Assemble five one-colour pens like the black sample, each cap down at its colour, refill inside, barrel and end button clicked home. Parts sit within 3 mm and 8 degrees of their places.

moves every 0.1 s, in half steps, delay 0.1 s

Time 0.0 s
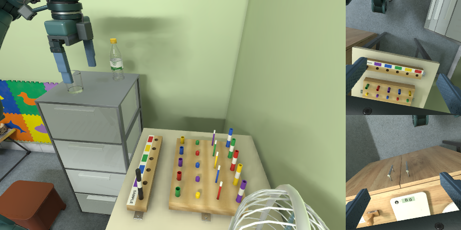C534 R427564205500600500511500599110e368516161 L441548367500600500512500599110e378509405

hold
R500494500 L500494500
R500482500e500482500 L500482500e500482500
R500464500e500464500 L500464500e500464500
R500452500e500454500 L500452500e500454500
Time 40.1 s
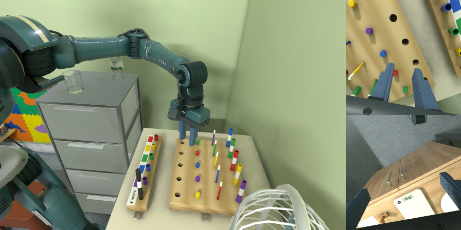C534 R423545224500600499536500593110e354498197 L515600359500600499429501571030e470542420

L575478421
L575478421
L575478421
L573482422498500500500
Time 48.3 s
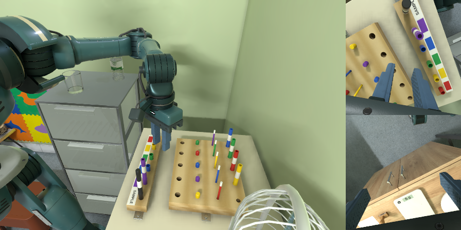C534 R423545224500600500536500593110e354498197 L498591349500600499429501571028e470541420

L593500553
L593500555500500500500
L591500555e505494495
L591500553e510490489
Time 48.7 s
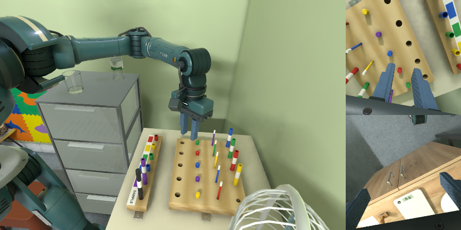C534 R423545224500600500536500593110e354498197 L518592361500600499429501571028e470540420

L593498553e515494482
L593500553
L593498553
L591500551
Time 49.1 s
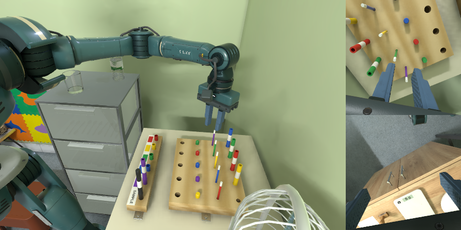C534 R423545224500600500536500593110e354498197 L538591372500600499429501571028e475539414

L580510543
L566520534
L541532521
L517536509
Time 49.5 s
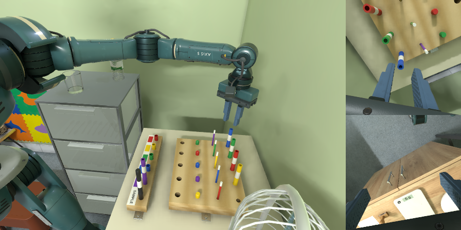C534 R423545224500600499536500593110e354498197 L551595380500600499429501571028e480540405

L504524501
hold
L500500498
hold
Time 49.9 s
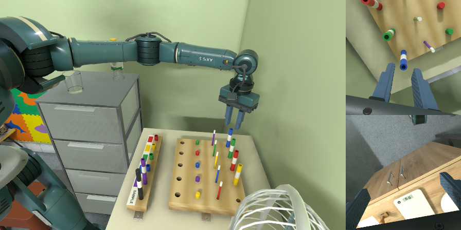C534 R423545224500600500536500593110e354498197 L552598380500600499429501571028e480542405

L500504500
L500516500
L500530500
L500538500
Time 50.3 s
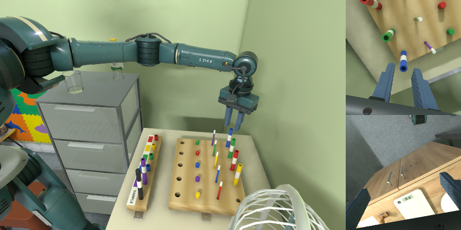C534 R423545224500600500536500593110e354498197 L552601380500600499429501571028e480543405

L500538500500500500495
L500528498
L500518498
hold
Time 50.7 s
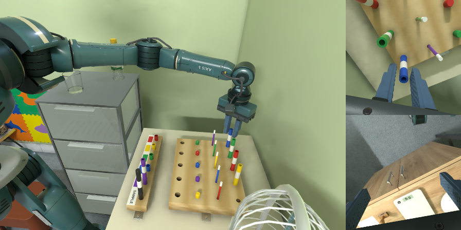C534 R423545224500600500536500593110e354498197 L552607380500600499429501571023e480545404

hold
L500500502500500500477
hold
hold
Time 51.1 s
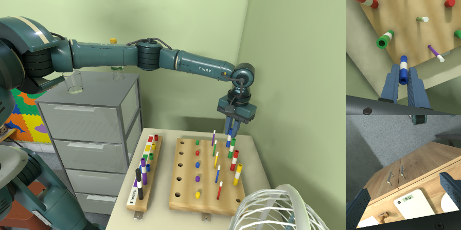C534 R423545224500600500536500593110e354498197 L552608380500600499429501571013e480545404

hold
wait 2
L500468500
L500434500
L500406500
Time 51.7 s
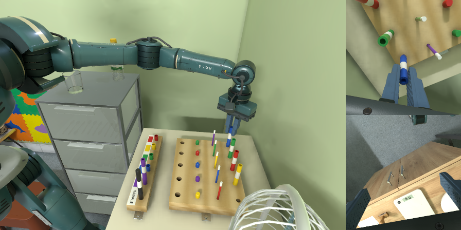C534 R423545224500600500536500593110e354498197 L552601380500600499429501571012e480543405

L494398497
L475406490
L450426480
L424460470
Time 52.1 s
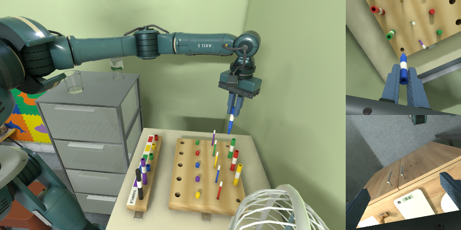C534 R423545224500600500536500593110e354498197 L547582378501600499429501571012e478536409

L405488463
L395504457
L395508457
L394510455
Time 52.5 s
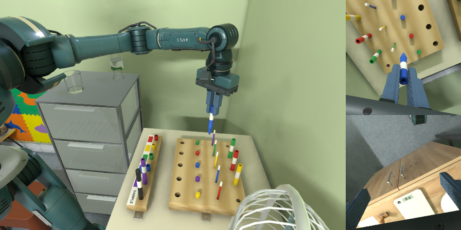C534 R423545224500600500536500593110e354498197 L526581370501600499429501571012e470537420

L394512455
L394510455e478498523
L396510456e483494518
L396510456
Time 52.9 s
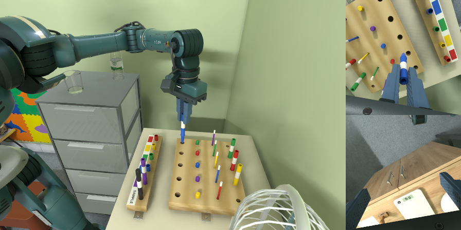C534 R423545224500600499536500593110e354497197 L504582361501600499429501571012e465537425

L397514458
L409528462
L426544468
L457552479
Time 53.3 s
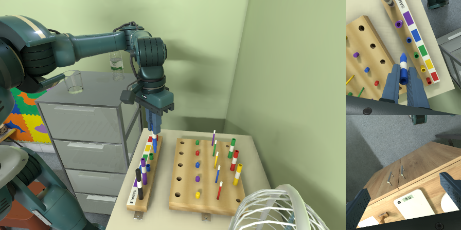C534 R423545224500600500536500593110e354498197 L484588353500600499429501571012e465538426

L483546491
L496528497
hold
hold
